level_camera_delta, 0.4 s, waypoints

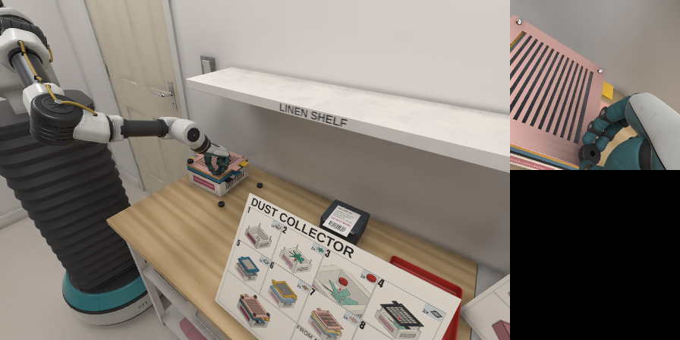R -148 528 797, -1 100 0, 73 1 68, 16, tips 15 33 124, 24 63 125, 6 64 125, -10 43 56, -22 42 51. Base. Camera 647, -1 55 83, 100 1 0

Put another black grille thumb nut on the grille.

R500500501500563499486t503518494i498490497m499488495r500500500l501500500 B500500500
